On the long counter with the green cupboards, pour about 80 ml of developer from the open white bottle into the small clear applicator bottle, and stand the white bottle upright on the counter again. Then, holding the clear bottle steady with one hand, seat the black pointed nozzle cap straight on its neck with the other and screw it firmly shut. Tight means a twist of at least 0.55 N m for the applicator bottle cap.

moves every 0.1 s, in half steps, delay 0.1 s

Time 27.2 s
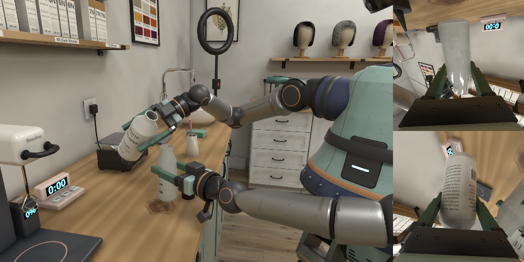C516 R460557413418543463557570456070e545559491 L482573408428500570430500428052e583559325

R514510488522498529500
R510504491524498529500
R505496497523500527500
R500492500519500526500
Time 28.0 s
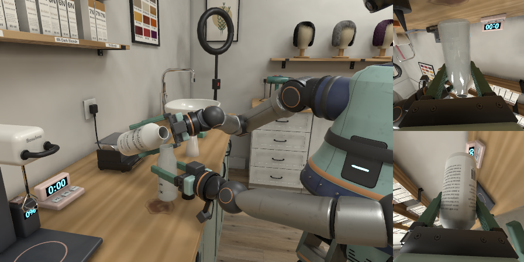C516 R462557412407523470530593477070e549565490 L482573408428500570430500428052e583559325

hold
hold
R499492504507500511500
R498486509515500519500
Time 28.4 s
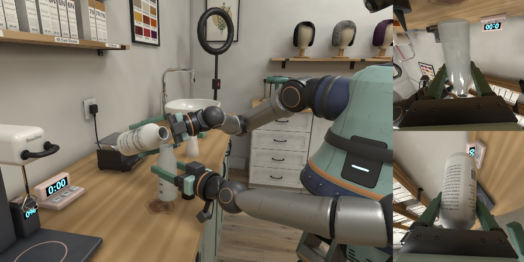C516 R461556412407521471527594479070e550565490 L482573408428500570430500428052e583559325

R498482507518500522500
R499480502516500521500
R500490500509500512500
R500496500503500505500
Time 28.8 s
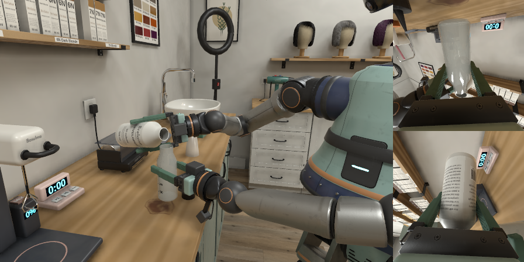C516 R461553413404511473514598489070e551566490 L482573408428500570430500428052e583559325

hold
hold
hold
hold
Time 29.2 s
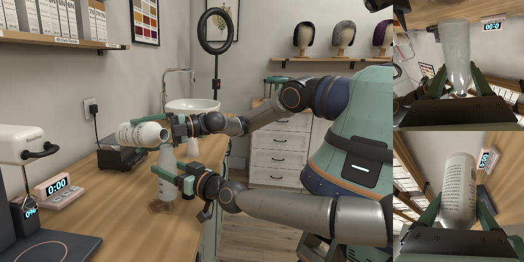C516 R461553413404510473514598490070e551566490 L482573408428500570430500428052e583559325

hold
hold
hold
hold
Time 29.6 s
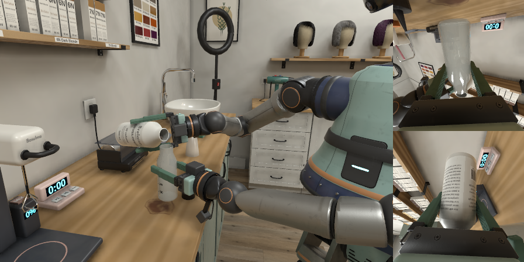C516 R461553413404510473514598489070e551566490 L482573408428500570430500428052e583559325

R502494500503500505500
R502490500506500509500
R502492500506500507500
hold
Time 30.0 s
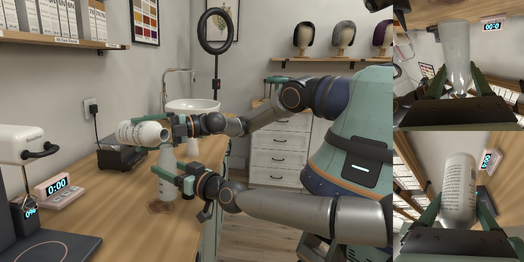C516 R461552413404507473510599492070e551566490 L482573408428500570430500428052e583559325

hold
R500492500506500507500
R500488500509500512500
R502492500506500509500
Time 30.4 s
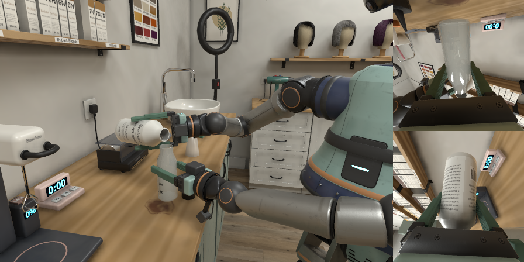C516 R461551413404504473505600496070e552566490 L482573408428500570430500428052e583559325

hold
hold
R500498500
hold
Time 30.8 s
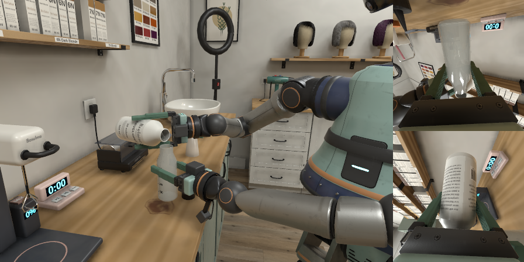C516 R461551413404503473504600497070e552567490 L482573408428500570430500428052e583559325

hold
hold
hold
hold
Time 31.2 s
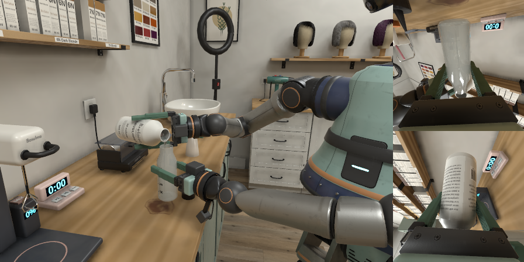C516 R461551413404503473504600497070e552567490 L482573408428500570430500428052e583559325

R502492500506500507500
R502488500509500512500
R501492498506500509500
hold
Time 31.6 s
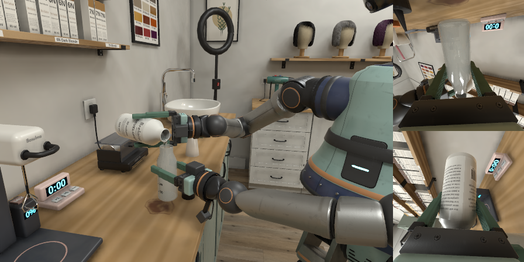C516 R461549413404499473499600501070e552567490 L482573408428500570430500428052e583559325

hold
hold
hold
hold
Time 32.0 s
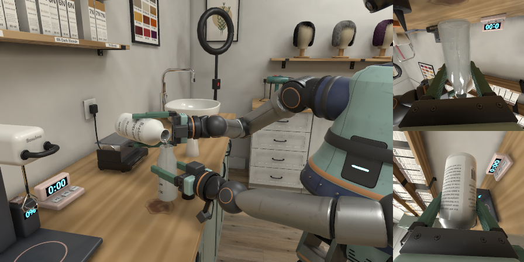C516 R461549413404499473499600501070e552567490 L482573408428500570430500428052e583559325

hold
hold
hold
R502490500506500507500
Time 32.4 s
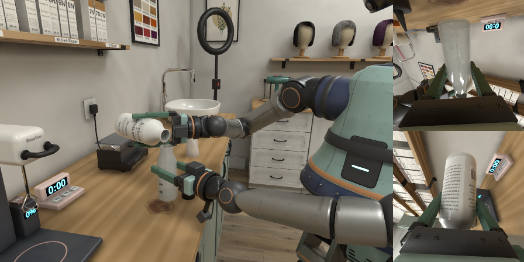C516 R461549413404499473499600501070e552567490 L482573408428500570430500428052e583559325

R502484500509500512500
R502490500506500509500
R502498500
hold
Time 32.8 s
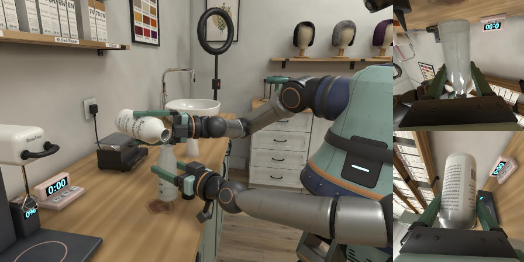C516 R462547413404495473493600505070e552567490 L482573408428500570430500428052e583559325

hold
hold
R500498500
hold
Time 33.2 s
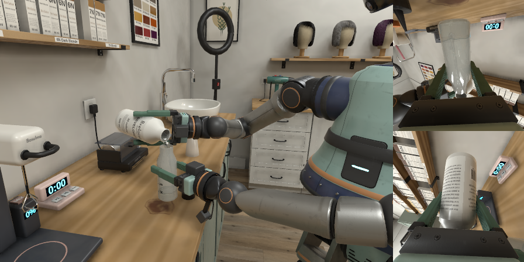C516 R462547412404495473493600505070e552567490 L482573408428500570430500428052e583559325

hold
hold
R500500500500500498500
R498510500493500489500
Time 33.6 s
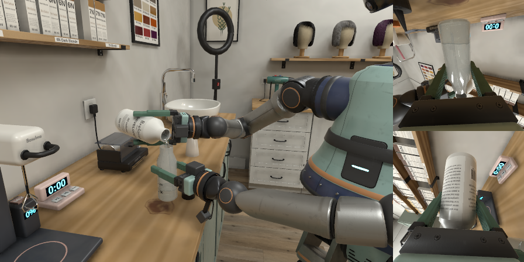C516 R462548413404495473494600505070e552567490 L482573408428500570430500428052e583559325

R499518502485500481500
R499522502482500478500
R499524502481500476500
R498522500481500476500
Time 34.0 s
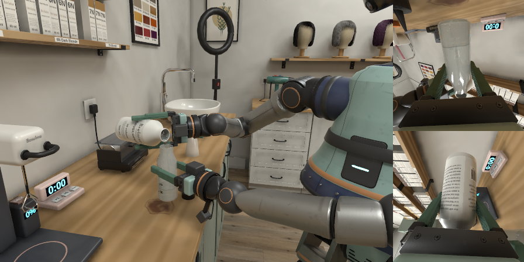C516 R461553413404509473512599491070e552567490 L482573408428500570430500428052e583559325

R500520500481500476500
R504520499481500474500
R504518499482500478500
R503510497488500486500
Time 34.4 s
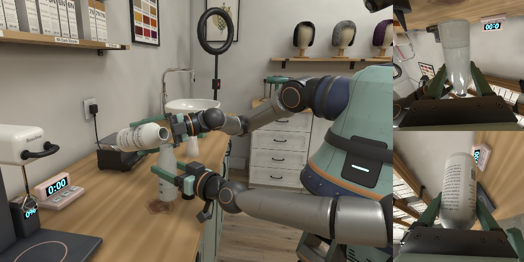C516 R461557413407521471528594479070e550566490 L482573408428500570430500428053e583559325

hold
hold
hold
hold
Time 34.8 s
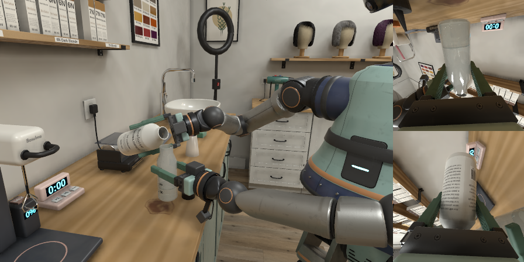C516 R461557413407523471530593477070e550566490 L482573408428500570430500428053e583559325

hold
hold
hold
hold
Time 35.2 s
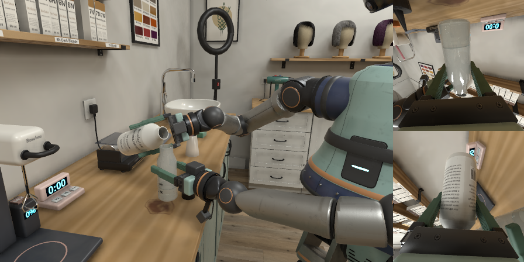C516 R461557413407523471530593477070e550566490 L482573408428500570430500428053e583559325

hold
R500498500
hold
hold
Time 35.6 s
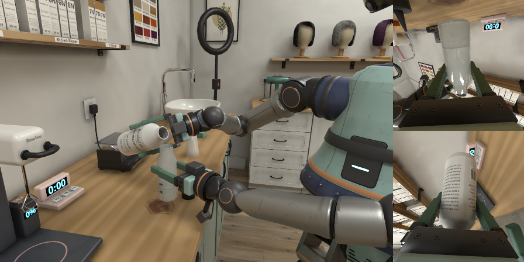C516 R461557413407523471530593477070e550565490 L482573408428500570430500428053e583559325

hold
hold
hold
hold
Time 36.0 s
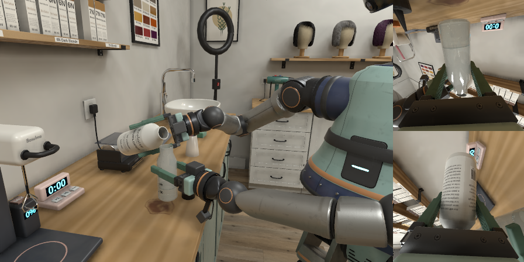C516 R461557413407523471530593477070e550565490 L482573408428500570430500428053e583559325

hold
hold
hold
hold
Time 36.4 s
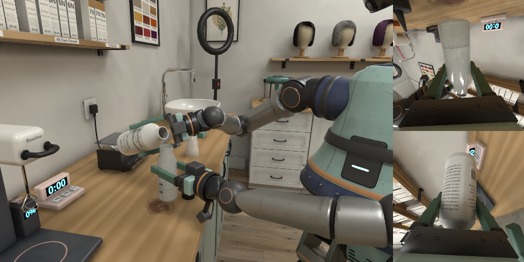C516 R461557413407523471530593477070e550565490 L482573408428500570430500428053e583559325

R502502500497500497500
R502504500493500489500
R502506500484500479500
R500504500479500472500
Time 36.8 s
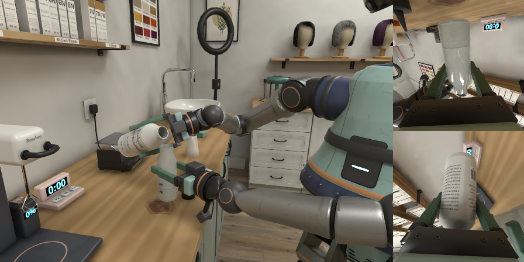C516 R462558412409529469538588471070e549564490 L482573408428500570430500428053e583559325

R493500506475500467500
R488492511475500465500
R483482515473500466500
R484480519473502466500
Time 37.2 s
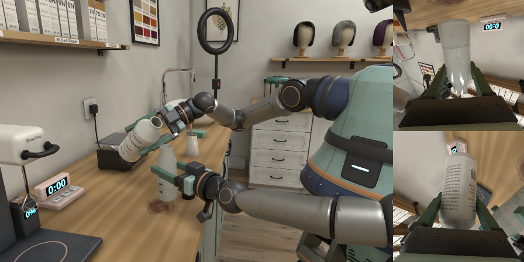C516 R459557414419544461558568456070e546559491 L482573408428500570430500428053e583559325

R500484525475500467500
R522492529478498471500
R549504539480498472500
R570514548481496476500
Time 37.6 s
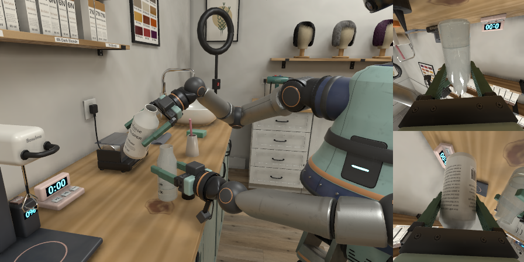C516 R463555421431554452572544446070e548560492 L482573408428500570430500428053e583559325

R583520551484496477500
R586522554486496477500
R588522554486494477500
R588522552484494477500
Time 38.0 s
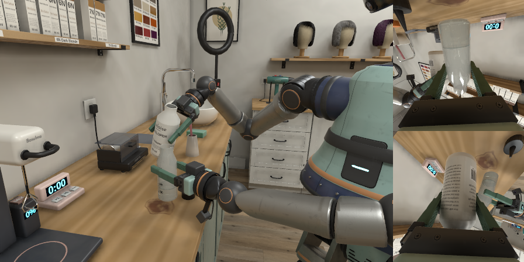C516 R481559433443559443580524445070e563572491 L482573408428500570430500428053e583559325

R588522552484496477500
R585524550486496477500
R573536543489496480500
R554552532492496485500
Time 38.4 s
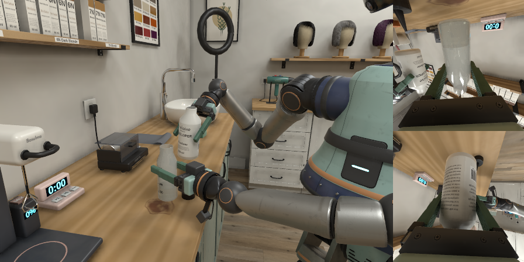C516 R499565444454560435584505445070e577579488 L482573408428500570430500428053e583559325

R531572517496496491500
R514584507
R504578501500500498500
R502562501
